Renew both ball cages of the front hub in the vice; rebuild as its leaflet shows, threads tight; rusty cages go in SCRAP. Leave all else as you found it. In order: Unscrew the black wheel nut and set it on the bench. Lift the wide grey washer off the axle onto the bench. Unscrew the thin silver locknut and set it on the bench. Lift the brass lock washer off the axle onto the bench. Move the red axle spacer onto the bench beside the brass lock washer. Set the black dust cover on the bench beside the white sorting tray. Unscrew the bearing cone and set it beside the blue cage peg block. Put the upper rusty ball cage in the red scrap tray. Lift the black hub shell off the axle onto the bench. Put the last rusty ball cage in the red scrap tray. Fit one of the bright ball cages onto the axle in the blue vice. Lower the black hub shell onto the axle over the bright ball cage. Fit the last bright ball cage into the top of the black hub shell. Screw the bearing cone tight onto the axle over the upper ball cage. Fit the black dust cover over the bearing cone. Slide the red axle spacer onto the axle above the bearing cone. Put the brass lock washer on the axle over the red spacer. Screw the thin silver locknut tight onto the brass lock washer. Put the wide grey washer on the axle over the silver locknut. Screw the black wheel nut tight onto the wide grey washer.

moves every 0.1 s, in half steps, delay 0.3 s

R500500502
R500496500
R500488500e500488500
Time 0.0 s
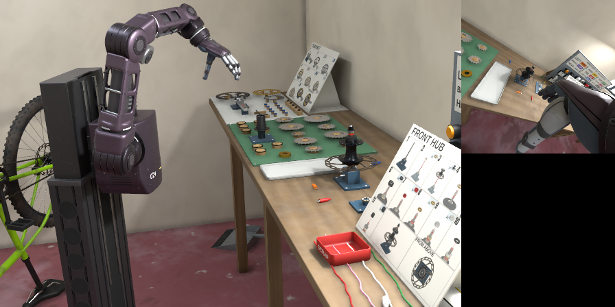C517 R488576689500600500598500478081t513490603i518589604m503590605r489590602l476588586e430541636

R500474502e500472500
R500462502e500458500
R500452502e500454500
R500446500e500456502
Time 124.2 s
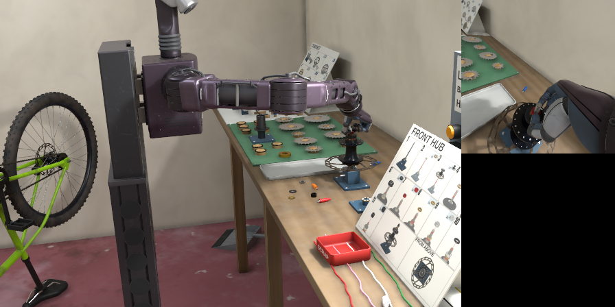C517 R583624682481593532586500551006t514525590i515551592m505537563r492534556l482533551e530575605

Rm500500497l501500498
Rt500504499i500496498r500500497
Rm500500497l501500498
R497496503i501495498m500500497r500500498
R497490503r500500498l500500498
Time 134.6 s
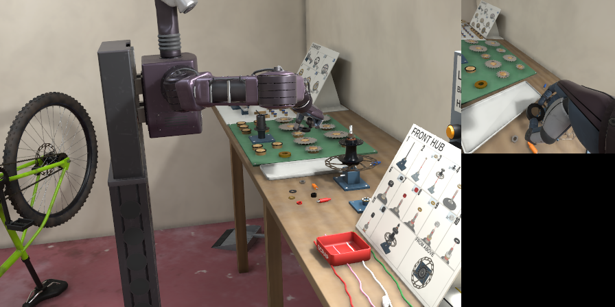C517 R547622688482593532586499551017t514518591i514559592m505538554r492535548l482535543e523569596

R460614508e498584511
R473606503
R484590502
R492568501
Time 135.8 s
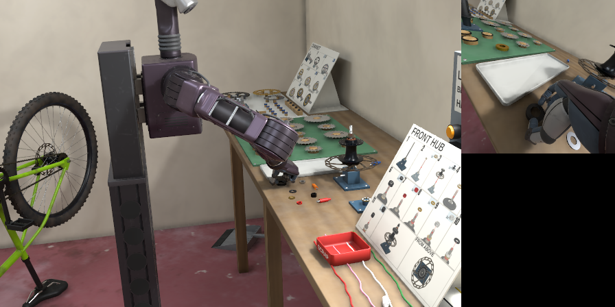C517 R530664690480593532586500552018t514518591i514559592m505538554r492535548l482535543e521601600

Rm500500505r500499503
Rm500500504r500498503l500499502
Rm500499503r500498503l500500501
Rl501500501
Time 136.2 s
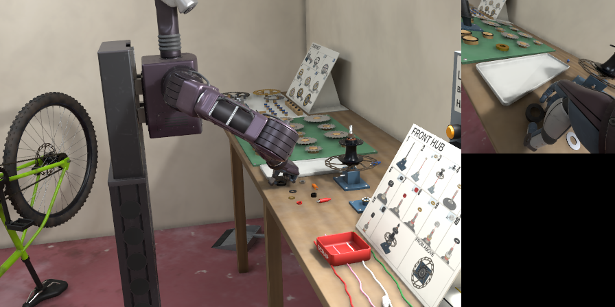C517 R530664690480593532586500552027t513512591i513566592m505537558r492535551l482533546e521601600

Rm500500501r500501503l501500502
Rm500500501r500501501
Rr500501501
Rl500500501
hold
R500490500
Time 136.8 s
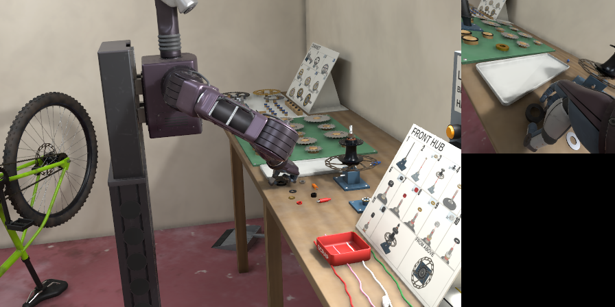C517 R530664690480593532586500552027t513511591i513566592m505536562r492534555l482533550e521601600

R500474500
R499464503e508474497
R499464503
R499474503
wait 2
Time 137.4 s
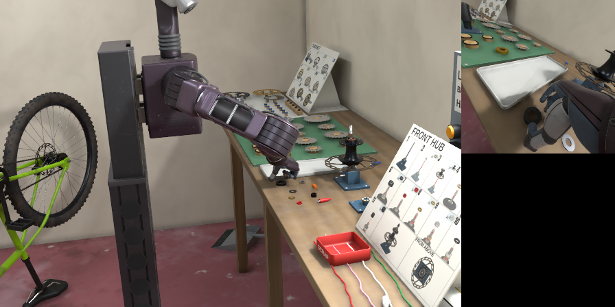C517 R530660690481593532586500552027t513511591i513566592m505536562r492534555l482533550e522598599

hold
Rt500500501i499501501
Rt501497506i499506507
Rt502490512i499514512
Rt502482511i500517510
Rt499482506i501513505
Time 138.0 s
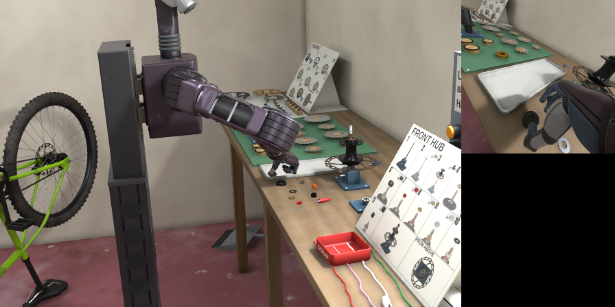C517 R530656690480593532586500552028t513511591i513567592m505536562r492534555l482533550e523596599

Rt499489502i501508501
Rt498494500
hold
Ri500501500
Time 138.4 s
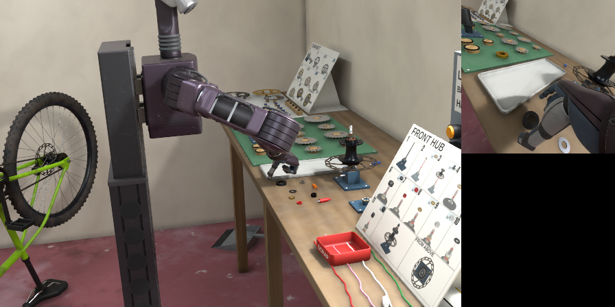C517 R530656690480593532586500552053t515495603i512585604m505536562r492534555l482533550e523596599

R498492501t500511501i500490501
R499476503499502498500t500511501i500488501
R505456502497504499500t500514501i500486501
R517440505497508499500t500511500i500489500
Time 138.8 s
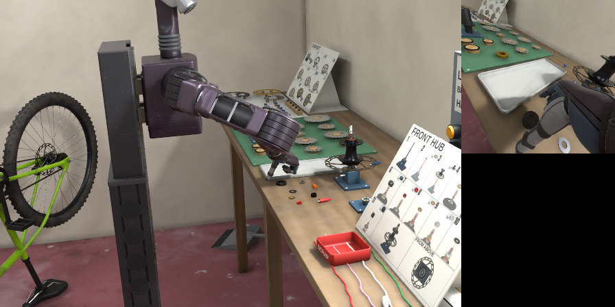C517 R530656690480593532586500552060t513490603i513587604m505536562r492534555l482533550e523596599

R525432506497508499500t500512500i500489500e515448505
R532430508497510499500t500512500i500490500
R534432505496512499500t500510500i500488500
R532434501496512499500t500509500i500494500
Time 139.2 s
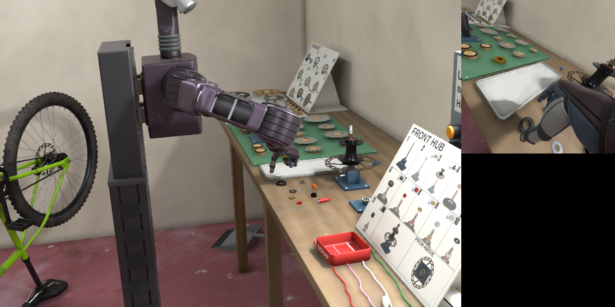C517 R532648690482593532587500549038t513504605i513572606m505536562r492534555l482533550e524591599

R528436496496512499500t500504500
R523438494497514499500t500503499i500493498m500500499l500500499
R522444490496514499500t500502500i500498500m499500500l500499500
R526448489495514498500t500503499i500496499m500500499l500500499e497458497
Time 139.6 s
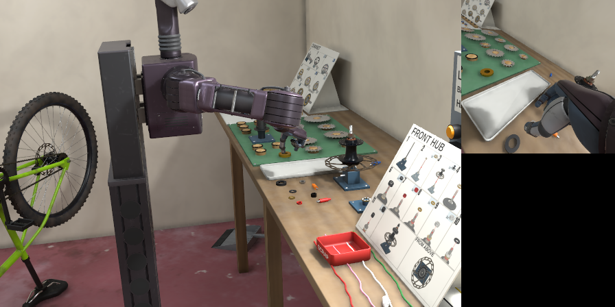C517 R539634690485594531591501542018t513517605i513559606m505536562r492534555l482533550e526581600

R536454489495514498500t500507499i501494499m500500498r499500498l500500498e497458497
R548460492496514499500t500501500i500499500m500500501r499500500l500501500
R557466493496514499500t500504499i500497499m500500499r500500499l500501500
R563470493495514498500t499498501i499505501m500500502r500500501l500500502
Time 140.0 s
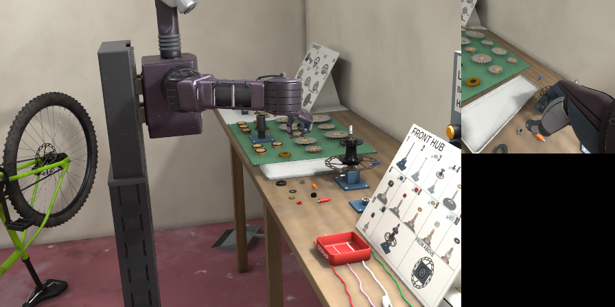C517 R544623688489595530594501533013t513520604i513556605m505536562r492534555l482532550e526572600

R565476492495514498500r500500501
R566482494497514497500m500500501
R568486493497514497500t500499500
R567488491497512499500
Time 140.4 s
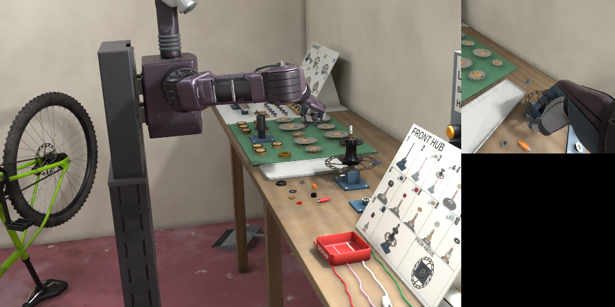C517 R556615686492596528597501524008t513524604i513553604m505536561r492534554l482533549e526567601

R569490491497512499500e509488518
R567494491497510497500e512494521
R557502495497508497500e510500518
R539516497497506499500
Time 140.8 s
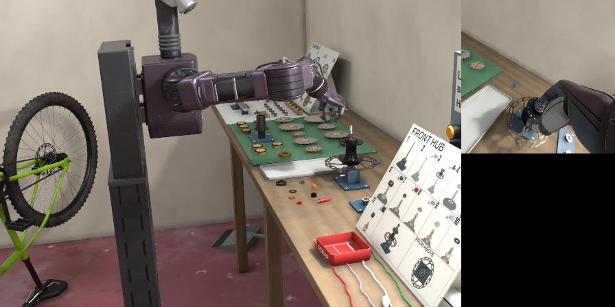C517 R570612684495596526599501514012t512522604i513557605m505536562r491534555l482533550e528566604

R521532499
R508544499499502498500
R500548500
R496538501
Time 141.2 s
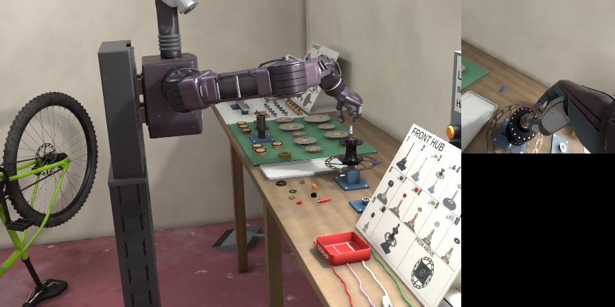C517 R582613682497597524600501509012t512522604i513557605m505536562r491534555l482533550e530565608

R496522501
hold
hold
hold
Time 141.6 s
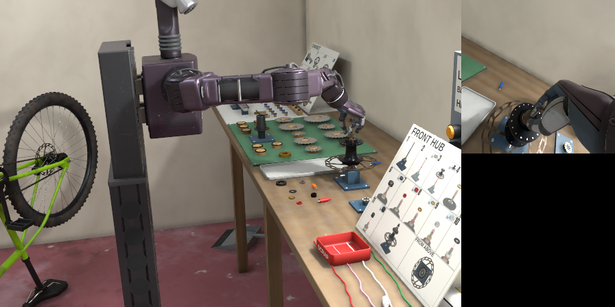C517 R583622682498597524600500508012t512522604i513557605m505536562r491534555l482533550e531570609

hold
R497500503500546500500
R493502505500592500500e526470563
R492500507500614500500e533440599
R494496506497610499500t500505500i500495500e525416618
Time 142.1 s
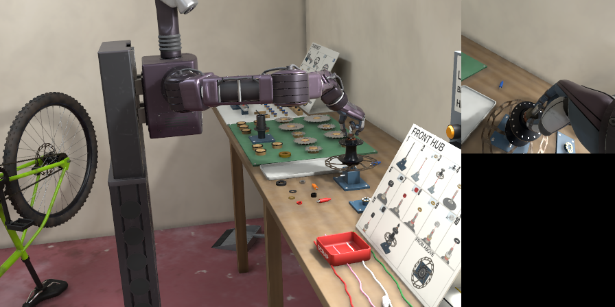C517 R583623682498597524600500508012t512522604i513557605m505536562r491534555l482533550e531571609

R497496503497572499500e512438587
R497496499497532499500t500505500i500499500
R497498497t500504500
Rt500503499i500494499l501500499
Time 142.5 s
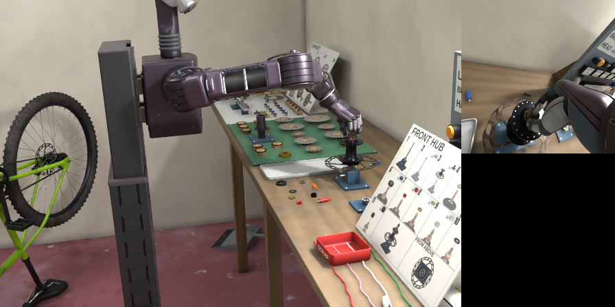C517 R583624683513597521582501443012t513522604i513557606m505536562r491534555l482533550e537561625

Rt500507498i501489498m500500498r500500498l501500498
Rt500508497i501489497m500500497
Rt501510497i502490497r500500497l501500498
R499500503500492500500t501511497i502489497m500500497l501500498e497492497
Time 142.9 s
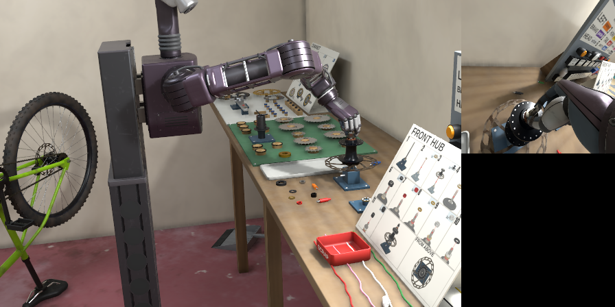C517 R583623682516597518573500432007t513526605i513555605m505536562r491534555l482533550e537558630

R501500502500456500500t501512497r500500498e487480470
R501500502500418500500t501512496i502488496m500500497r500500498l500500498
R502500499500398500500t502513496i502487495r500500498l500500498
R503500501500394500500t502514495i502485494m500500497r500500498l500500498
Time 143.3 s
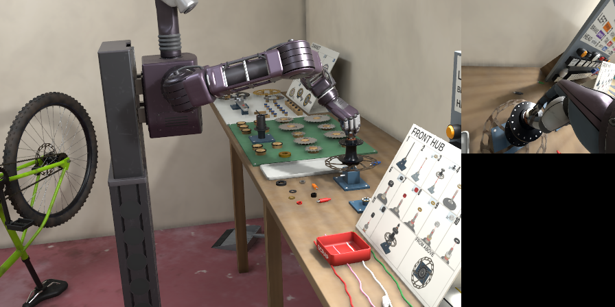C517 R583623682516597518574500433004t513527604i513551605m505536559r492534553l483533548e537557630

R501500502502402499500t502515495i502484494r500500498l500500498e477508440
R501502502503414501500m500500498r500500498
R499502503500420500500m500501498r500501498l500501499
R501502504500426500500l500501499
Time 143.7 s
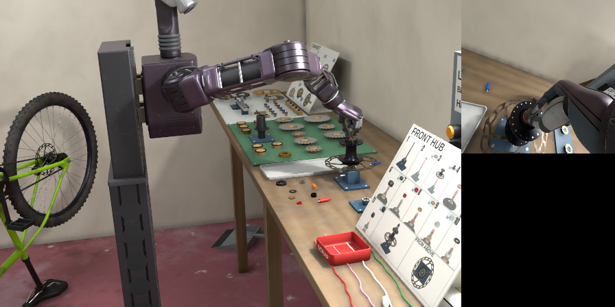C517 R583623682502597523600500491003t513528604i513551605m505537556r492533551l482533546e532557616

R501502504500430500500
R501500504500430500500
R501502504500420500500
R499500504501412502500i503483493m500500499r500501499l500501499e525566534
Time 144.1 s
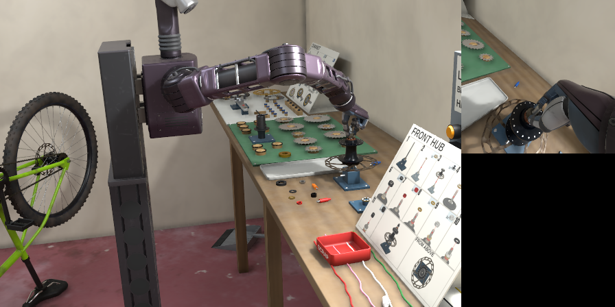C517 R583623682489597520588501547003t513529604i513551606m506537554r492534548l482534544e530558611

R498500505501402502500
R498500507503398501500
R496496506503426501500
R495492504
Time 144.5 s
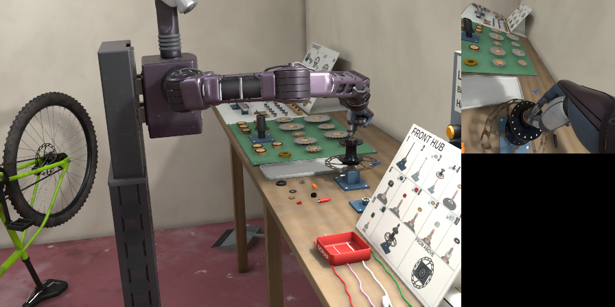C517 R584623682480597511551501586003t514528604i513551606m506538553r492535548l482534543e534571613

R496480501
R496468501t501510497i502488496r499501499e498478501
R496460501t501505499i501493498e501472502
R496458501m500500501r500501500
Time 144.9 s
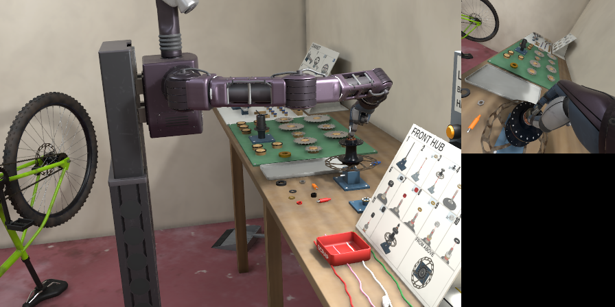C517 R584623683476597501503500600003t513528604i513551605m506538552r492535547l482535543e539577627

R496464501500498500500r500500501l500500501
R498474501
R499484503
hold
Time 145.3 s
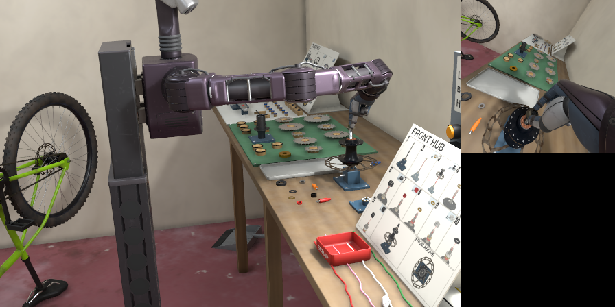C517 R584616683476597501503500600004t513527604i513551606m506538553r491536547l482535543e539572627

hold
hold
R494490496500504500500
R491482486500508500500
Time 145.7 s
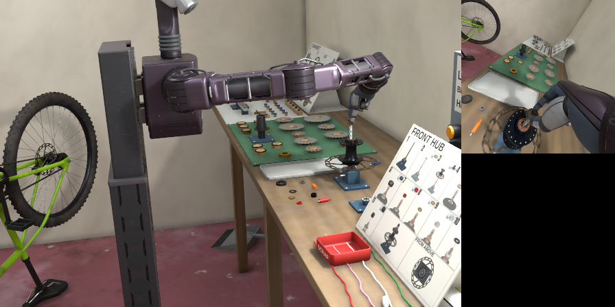C517 R584612683476597501502500600004t513527605i513551605m506538553r491536548l481535543e539571627

R484486461500514500500
R477500436500522500500
R470522409500538500500e445502380
R465544394500552500500e428510368
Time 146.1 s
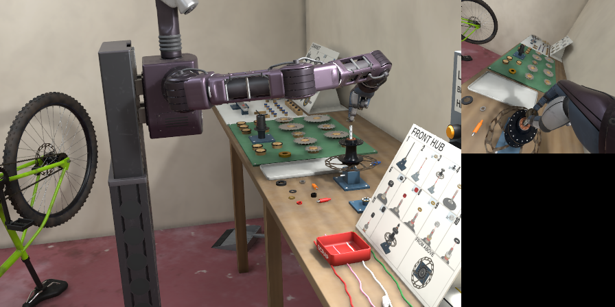C517 R583610680476597501506500600004t513527605i513551605m506538553r491536548l481535544e538570625

R464570398500562500500t501508497i501491497e419520378
R467594414500566500500t501510496i502490496e424526404
R475612437500566500500t501512496i502488495
R482622455500564500500t501513496i502487495r500500499l501500499
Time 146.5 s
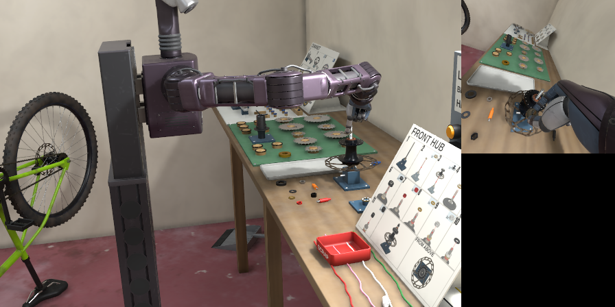C517 R577616661478597508535500594004t513527605i513551605m506538553r491536548l481535544e528570602

R488622472500558500500t502515495i503485494m500500499
R492612484500546500500i503484494
R496590495500530500500e510518509
R497570499499520498500e513514512
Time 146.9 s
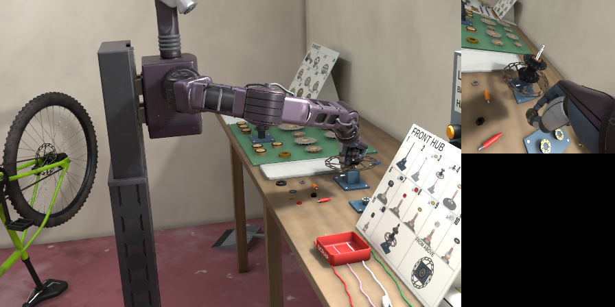C517 R573640649483597518573500568004t513528604i513551605m506538553r491536547l482535543e515576587

R498548501e510512509
R498530501t501511497i501488496e506512506
R499514503t500504499i500496499
R499504503t500499500i500501500
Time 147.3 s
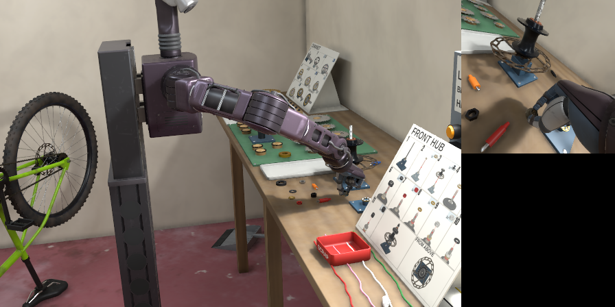C517 R572658647487597521586500552004t513528604i514551605m506538552r492536547l482535543e515581588

Rt500497500i501503500
Rt500495500i500504500
Ri500503500
Ri500503500m500499502r500500501l500499501
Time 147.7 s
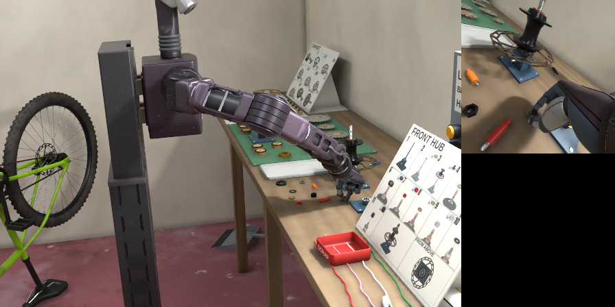C517 R572660647488597521586500551005t513527604i514552606m506538552r492536547l482535543e516582589

R499498503500498500500i500502500m500499506r500497503l500498504
Ri499502500m500499507r500499505l500499503
Ri499501500m500499506r500499503
Rm500500504r500500502l501500504
